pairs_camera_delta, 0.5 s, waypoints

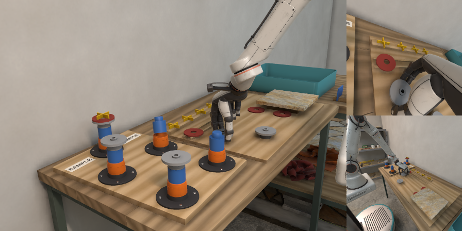R 182 58 1270, 3 94 33, -23 -32 92, 73, tips 22 16 177, 33 111 178, 9 110 178, -14 57 94, -30 55 85. Base. Camera 1355, -4 -94 -34

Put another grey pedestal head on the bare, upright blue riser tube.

position x=+0 y=+0 z=+0 grip=-6 thumb thumb_x=+0 thumb_y=+5 thumb_z=-1 index index_x=+0 index_y=-5 index_z=-1 middle middle_x=+0 middle_y=-2 middle_z=-1 ring ring_x=+0 ring_y=+0 ring_z=+0 little little_x=+0 little_y=+0 little_z=+0 | base forward=+0 left=+0 turn_left=+0.0
